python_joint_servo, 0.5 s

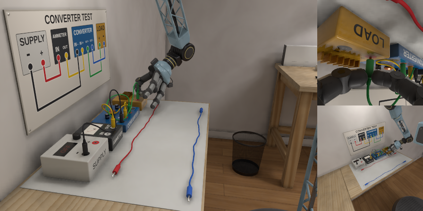R joints -5 88 -34 103 -52 -86 -76, 684 -74 70, 55 59 -59, -74 67 -3, 5, tips 0 -16 159, 30 95 176, 0 12 161, -30 95 176. Torso joints 849. Camera 333 932 408, 24 -91 -35, -97 -26 0
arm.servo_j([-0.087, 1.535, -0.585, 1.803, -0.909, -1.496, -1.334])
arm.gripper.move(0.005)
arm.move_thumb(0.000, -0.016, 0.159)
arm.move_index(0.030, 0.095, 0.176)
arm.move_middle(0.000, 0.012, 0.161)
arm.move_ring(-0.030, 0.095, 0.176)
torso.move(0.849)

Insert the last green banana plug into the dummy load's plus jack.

arm.servo_j([-0.084, 1.551, -0.579, 1.784, -0.904, -1.488, -1.333])
arm.gripper.move(0.000)
arm.move_thumb(0.000, 0.003, 0.146)
arm.move_middle(0.000, -0.018, 0.138)
